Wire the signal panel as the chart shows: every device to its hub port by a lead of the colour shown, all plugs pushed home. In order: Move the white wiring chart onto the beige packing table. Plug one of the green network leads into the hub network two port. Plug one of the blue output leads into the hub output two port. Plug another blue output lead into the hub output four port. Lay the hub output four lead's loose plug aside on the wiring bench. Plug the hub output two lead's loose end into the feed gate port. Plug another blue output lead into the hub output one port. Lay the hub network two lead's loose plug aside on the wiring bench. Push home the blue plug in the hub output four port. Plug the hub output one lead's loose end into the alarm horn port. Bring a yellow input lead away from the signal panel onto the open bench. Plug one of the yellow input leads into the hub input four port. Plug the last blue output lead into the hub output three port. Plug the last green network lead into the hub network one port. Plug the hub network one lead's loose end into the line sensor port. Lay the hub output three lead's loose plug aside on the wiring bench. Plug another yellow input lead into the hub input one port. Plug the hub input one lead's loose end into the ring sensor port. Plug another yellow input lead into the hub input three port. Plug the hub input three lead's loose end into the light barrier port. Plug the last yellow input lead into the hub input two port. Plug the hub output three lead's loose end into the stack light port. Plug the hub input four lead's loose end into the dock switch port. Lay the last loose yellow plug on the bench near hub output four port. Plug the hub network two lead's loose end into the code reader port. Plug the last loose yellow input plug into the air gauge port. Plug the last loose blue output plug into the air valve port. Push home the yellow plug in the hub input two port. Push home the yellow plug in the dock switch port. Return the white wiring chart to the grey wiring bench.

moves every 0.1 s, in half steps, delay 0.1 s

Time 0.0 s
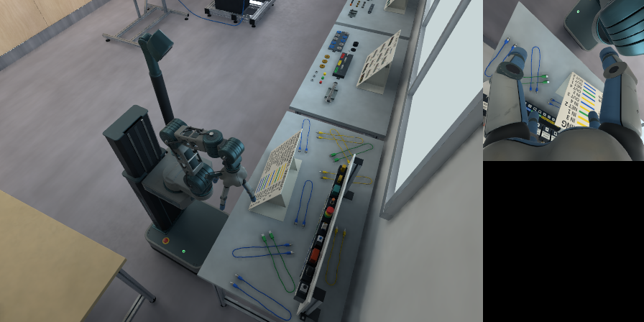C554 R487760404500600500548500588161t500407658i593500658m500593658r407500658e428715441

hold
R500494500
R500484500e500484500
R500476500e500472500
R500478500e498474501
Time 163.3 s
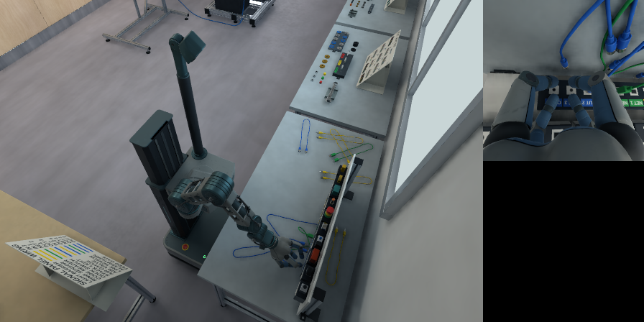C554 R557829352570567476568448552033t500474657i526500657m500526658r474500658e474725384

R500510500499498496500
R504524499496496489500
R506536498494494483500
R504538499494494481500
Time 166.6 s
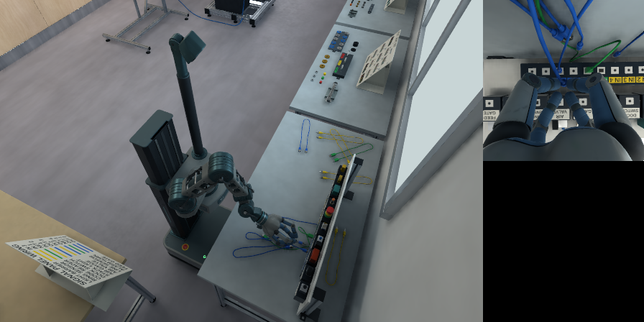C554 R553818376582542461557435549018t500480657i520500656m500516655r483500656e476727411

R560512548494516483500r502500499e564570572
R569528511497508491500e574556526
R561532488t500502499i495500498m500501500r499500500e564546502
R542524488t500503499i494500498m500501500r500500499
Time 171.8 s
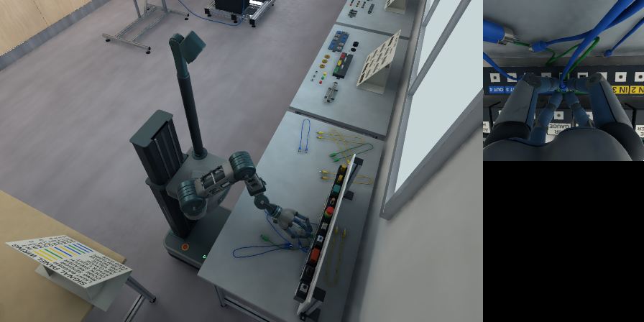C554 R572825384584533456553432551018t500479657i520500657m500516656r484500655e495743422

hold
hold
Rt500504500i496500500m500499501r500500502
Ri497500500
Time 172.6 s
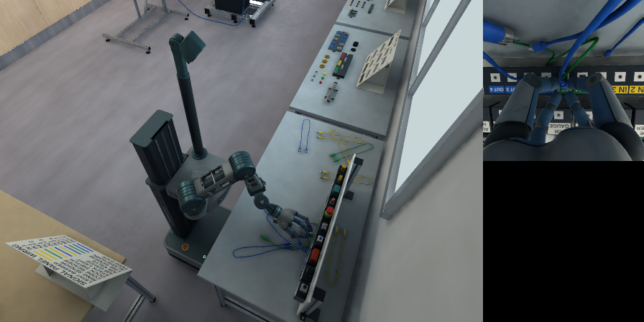C554 R572825384584533456553432551019t500479658i521500658m500517656r482500657e495743422

Rt500504499i494500498m500497499
hold
hold
R496494501
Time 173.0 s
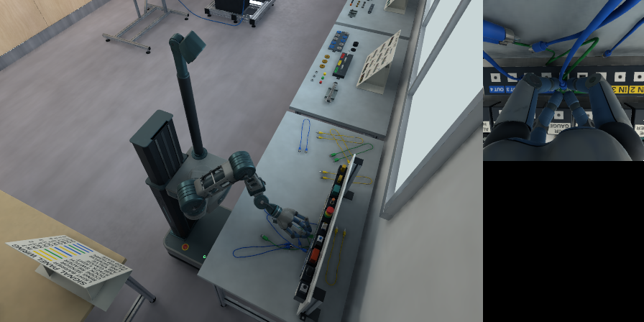C554 R572825384584533456553432551016t500480657i520500657m500514655r485500655e495743422

R490486501501500502500
R478478490502500506500
R466474473506502511500
R454484444509504516500
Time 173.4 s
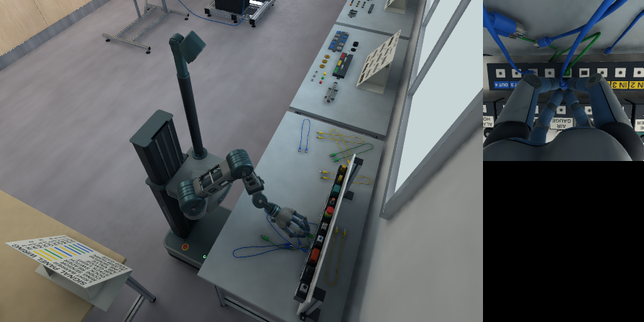C554 R568822383582536456555434550015t500480658i520500657m500514655r485500655e493739421

R450498420511504522500
R451510404512504523500
R456516405512504523500e461456408
R464518411511504522500e458472419
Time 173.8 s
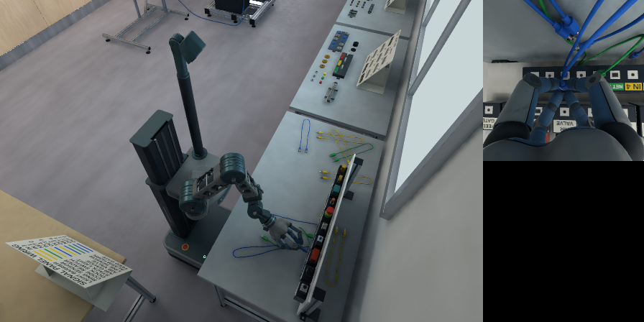C554 R558823365574551457567439543015t500480658i520500657m500514655r486500655e487725406

R475520418510504518500e464488430
R493522435509502514500e482504447
R502520455507500508500e499508460
R505512477504500505500e502506480
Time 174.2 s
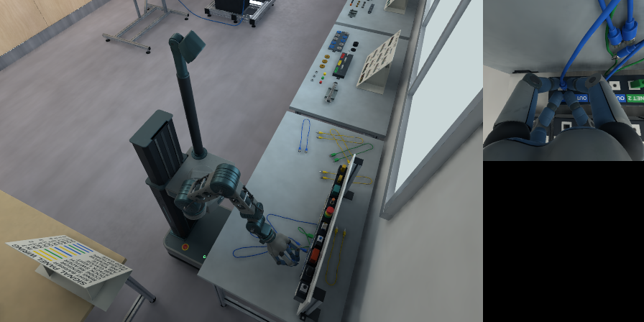C554 R554827350567562459574445537015t500480658i520500657m500514655r486500655e480723391

hold
hold
hold
hold
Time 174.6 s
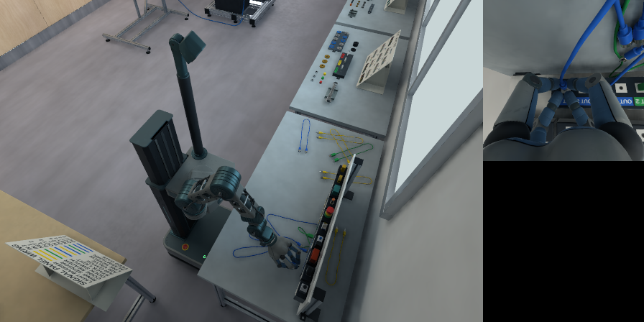C554 R554828348566563459575445537015t500480658i520500657m500514655r486500655e480724389

hold
R501500502
hold
hold
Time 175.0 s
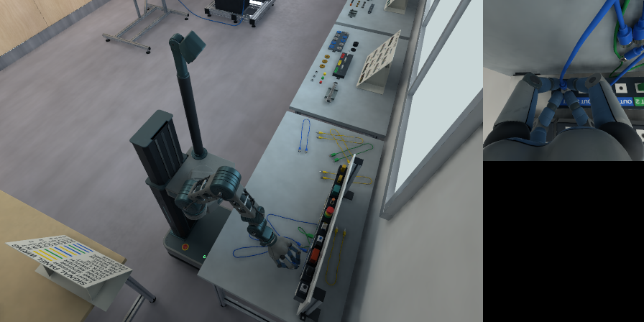C554 R554828348566563459575445537015t500480658i520500657m500514655r486500655e481724389

hold
R506502498501498502500t500510495i485501493m500490495r510500495
R509502497503496501500t500519490i472500483m500477486r523500486
R509500495t500527483i460500471m500467475r533500475
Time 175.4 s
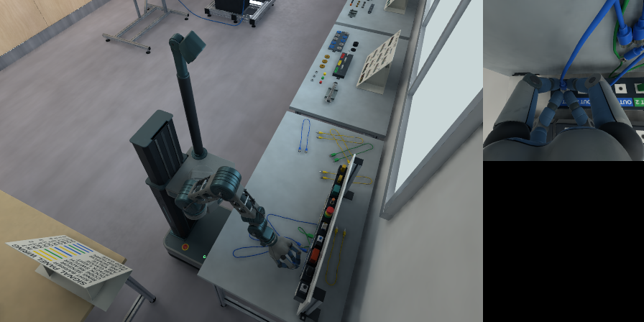C554 R555829348566564460575446537011t500481657i519500657m500510654r489500654e481724389

R507500496i462500472m500471477r529500477
Rr528500478
R502500499501500502500t500525485
Ri462500472m500471477r528500478
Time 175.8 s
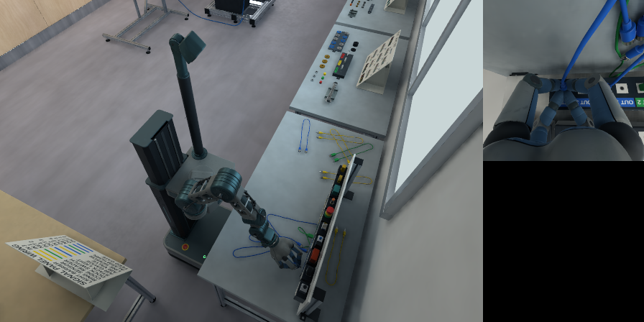C554 R556829347566564461575446537007t500482656i518500656m500508653r491500653e481724388

hold
hold
R504500499
R507500496
R509500495
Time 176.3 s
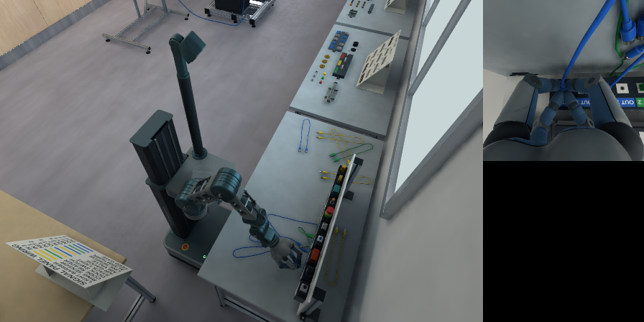C554 R556829347566565461575446537007t500482656i518500656m500508653r491500653e481724388

R509498495
R511498494
R513498494
R516494491
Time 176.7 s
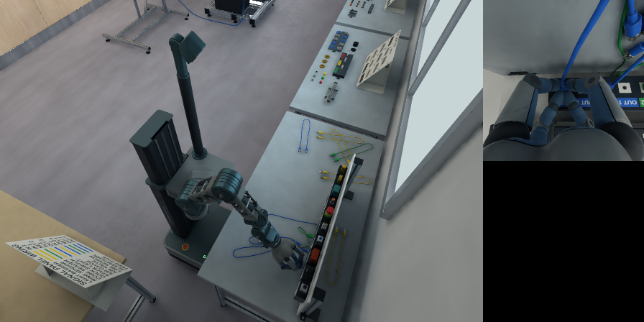C554 R558829346565565462576446537007t500482656i518500656m500508653r491500653e482725387

R520494489
R522494489
R523494486
R521494487
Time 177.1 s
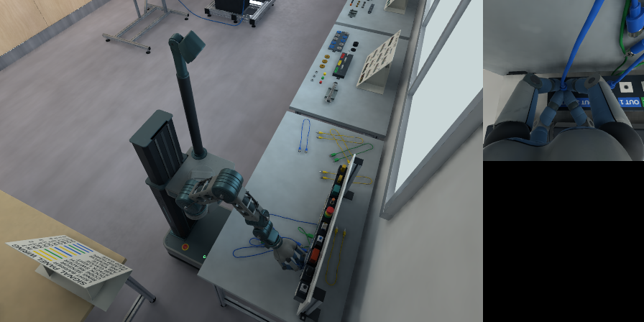C554 R559829346565566462576447537007t500482656i518500656m500508653r491500653e483725387

hold
Rt500526484r528500477
hold
R520494489t500520489i470500481m500478484r522500484
R515496493t500507496i489500494m500492495r508500495
R507498496t500499500i501500500m500501500r499500500
R504500499t500497500i503500500m500503500r497500500
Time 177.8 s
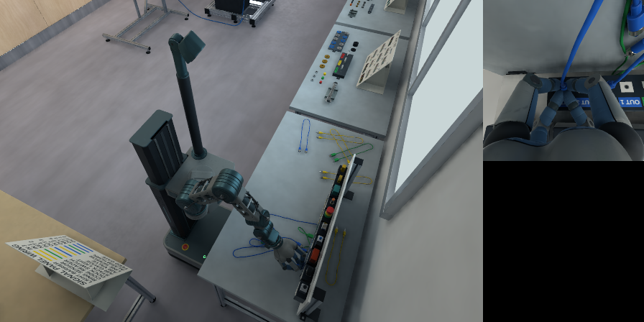C554 R559829346565566462576447537007t500482656i518500656m500508652r491500653e483725387

R502498499t500496500i504500500m500505501r495500501
R503498501t500494500i505500500m500511503r490500503
R503498501t500493501i505500500m500513504r489500504
R501498502t500497501m500515505r487500505
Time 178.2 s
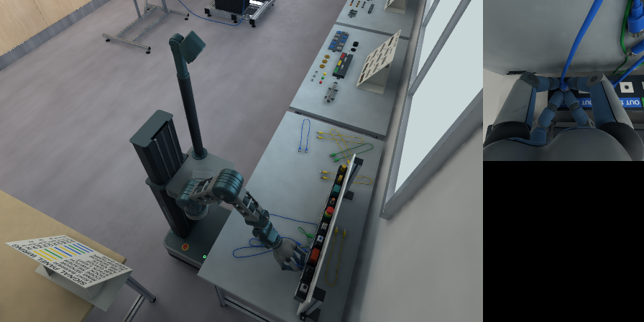C554 R559829346565565461576446537016t500477656i523500657m500511652r487500653e483725387

R500498500t500500501i501500501m500517506r486500505
R497496503m500517506r486500505
R491496505m500518505r486500504
R484492509m500517505r488500504
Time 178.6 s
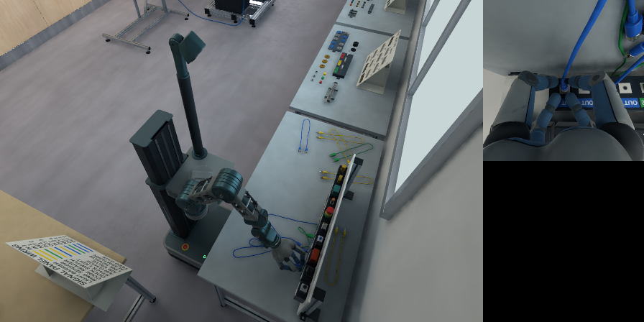C554 R557829347565565461576446537027t500474658i526500658m500520655r478500656e482724387

R475488513m500514504
R463484521r503500500
R454482534m500495499r506500498
R462480557501510504500m500491498r507500498
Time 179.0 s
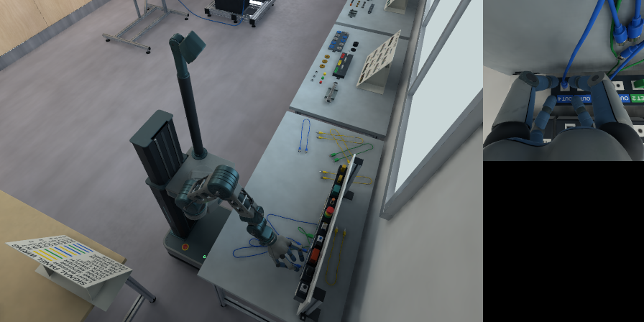C554 R552826350566565461575446537043t500474658i526500658m500536660r467500660e477721389

R479478576504520507500t500505500i494500500m500489498r509500499e494478570
R518484585505528509500m500491499e521490577
R548494581505532509500t500506500i494500500m500493500r506500500e553508571
R571512573507534508500t500506500i494500500m500494500r506500500
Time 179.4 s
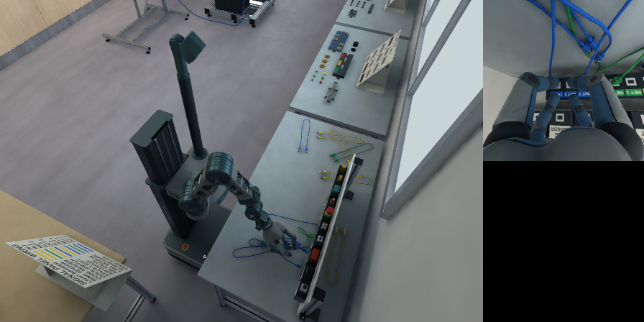C554 R548822364558568456581448526030t500478658i522500658m500526658r477500658e476717402

R572530565507532508500t500506500i494500500m500494500r506500500
R555544545504524507500t500506499i494500499m500493499r506500499
R533548525503516503500t500506499i494500499m500494499r506500499
R514532510t500505500i494500500m500494500r506500500
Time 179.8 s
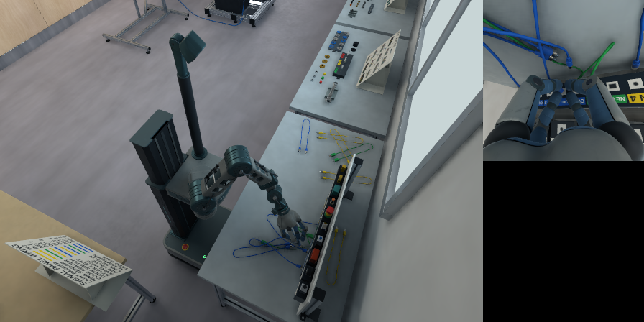C554 R561828377543574448588452505015t500485658i515500658m500519658r483500658e494723413

R503512503t500504500i495500500m500495500r505500500
Rt500504500i495500500m500495500r505500500
Rt500506500i494500500m500494500r506500500
R502502499i494500499m500494499r507500499
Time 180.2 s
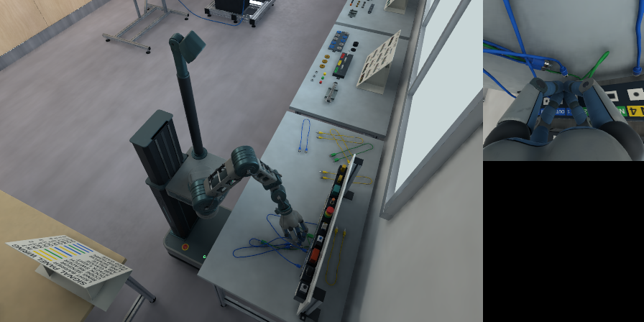C554 R563832378542574447588452502006t500489658i511500659m500513658r488500658e498726415

R504514494501498502500m500493499
R509526489501496502500t500507496i490500495m500492496r509500495
R509530489500496500500t500507496i491500495m500492496r509500495
R504526494t500511494i484500492m500487493r515500492
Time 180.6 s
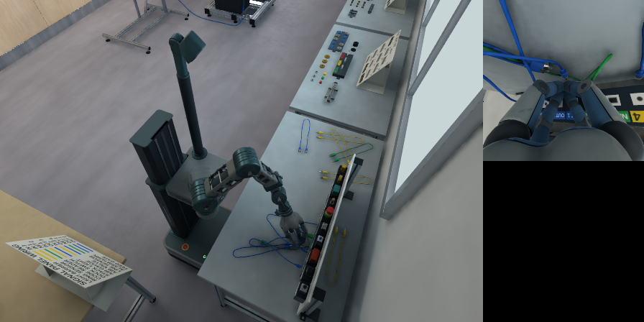C554 R564835377542574448588453503003t500490660i511500660m500512659r489500660e500728414

R501516497t500518490i474500484m500476485r525500485
R496512499t500524485i465500476m500467477r534500476
R489512506t500524485
R481512513501498502500
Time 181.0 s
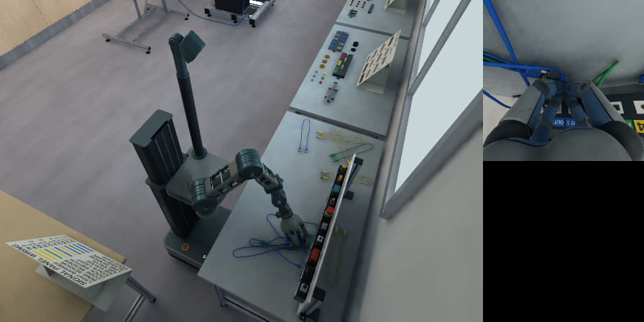C554 R565838376543574448588452504000t500491659i509500659m500510658r491500659e502730414

R472512522501488504500
R468512530501476504500
R468512532501468504500
R477502527500466500500
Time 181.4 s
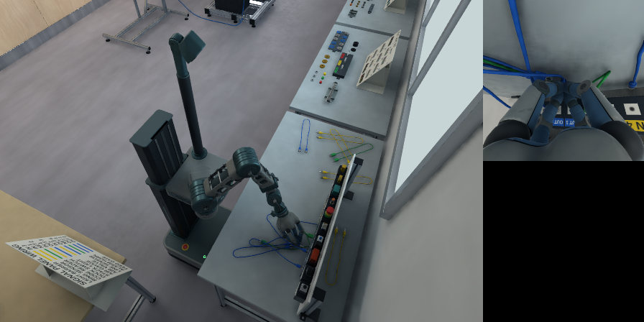C554 R560839381547574452587453512000t500491659i509500659m500510658r491500659e499728415

R480500528500466500500
R482500527501466502500
R482500529501466502500
R483498531502468499500
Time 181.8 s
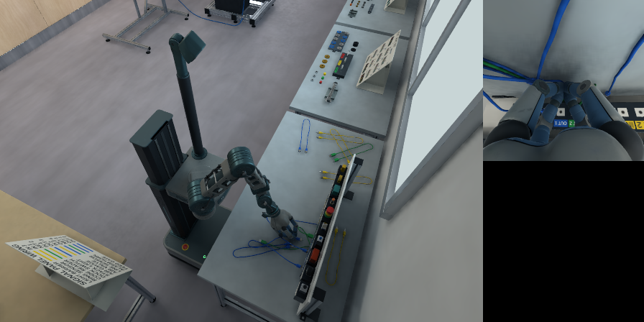C554 R556839387557574465582453534000t500491659i509500659m500510658r491500659e494725413

R485500530502472499500e472496486
R489500525500480500500e476496491
R492494515500488500500e477494493
R498488507i467500476m500469478r532500477
